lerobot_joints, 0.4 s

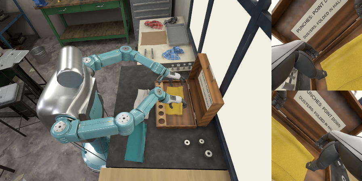R joints 97 -5 -99 55 -139 61 -101, 697 51 76, 23 0 -97, 97 -1 23, 62, tips 15 6 124, 21 84 125, 4 84 125. L joints 89 41 -84 80 41 -50 55, 713 249 75, 23 0 -97, -97 0 -23, 57, tips 15 -10 124, 21 -81 125, 4 -83 125. Torso joints 222. Base. Camera 553 -555 1005, -13 63 -77, 99 5 -12
{"right_j1.pos": 96.7, "right_j2.pos": -5.0, "right_j3.pos": -99.1, "right_j4.pos": 54.8, "right_j5.pos": -139.1, "right_j6.pos": 61.4, "right_j7.pos": -101.4, "right_grip.pos": 65, "right_thumb_x.pos": 15.3, "right_thumb_y.pos": 6.3, "right_thumb_z.pos": 124.3, "right_index_x.pos": 21.1, "right_index_y.pos": 83.7, "right_index_z.pos": 125.3, "right_middle_x.pos": 3.8, "right_middle_y.pos": 83.8, "right_middle_z.pos": 125.3, "left_j1.pos": 88.5, "left_j2.pos": 41.0, "left_j3.pos": -83.9, "left_j4.pos": 80.2, "left_j5.pos": 41.4, "left_j6.pos": -49.9, "left_j7.pos": 54.8, "left_grip.pos": 60, "left_thumb_x.pos": 15.1, "left_thumb_y.pos": -9.9, "left_thumb_z.pos": 124.4, "left_index_x.pos": 21.3, "left_index_y.pos": -81.4, "left_index_z.pos": 125.0, "left_middle_x.pos": 4.2, "left_middle_y.pos": -82.9, "left_middle_z.pos": 125.1, "t1.pos": 222.3, "forward.pos": 0.0, "left.pos": 0.0, "turn_left.pos": 0.0}

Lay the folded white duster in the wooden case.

{"right_j1.pos": 98.8, "right_j2.pos": 2.8, "right_j3.pos": -95.5, "right_j4.pos": 76.3, "right_j5.pos": -138.3, "right_j6.pos": 74.3, "right_j7.pos": -96.3, "right_grip.pos": 59, "right_thumb_x.pos": 15.3, "right_thumb_y.pos": 11.2, "right_thumb_z.pos": 124.3, "right_index_x.pos": 21.1, "right_index_y.pos": 83.1, "right_index_z.pos": 125.3, "right_middle_x.pos": 3.8, "right_middle_y.pos": 82.5, "right_middle_z.pos": 125.2, "left_j1.pos": 90.1, "left_j2.pos": 49.2, "left_j3.pos": -83.1, "left_j4.pos": 99.2, "left_j5.pos": 43.2, "left_j6.pos": -61.4, "left_j7.pos": 59.8, "left_grip.pos": 60, "left_thumb_x.pos": 14.9, "left_thumb_y.pos": -10.1, "left_thumb_z.pos": 124.3, "left_index_x.pos": 21.1, "left_index_y.pos": -83.4, "left_index_z.pos": 125.0, "left_middle_x.pos": 4.2, "left_middle_y.pos": -83.4, "left_middle_z.pos": 126.0, "t1.pos": 222.7, "forward.pos": 0.0, "left.pos": 0.1, "turn_left.pos": 0.0}
